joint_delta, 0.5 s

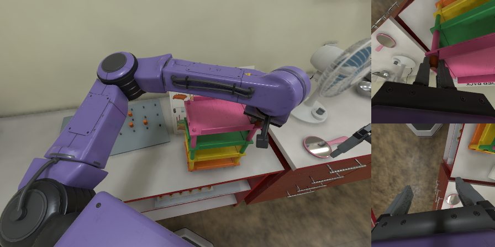R joints 154 56 50 117 89 112 -133, 397 -233 373, 0 0 -100, 56 83 0, 94. L joints 103 19 93 103 -70 -109 115, 503 -23 315, 48 -3 -88, 6 100 0, 19. Torso joints 832. Base. Head 27 51. Camera 113 34 693, 56 28 -78, 45 -89 0

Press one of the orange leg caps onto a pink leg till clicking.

R502500500500500502499500 L515499499495521496499481 B500500500
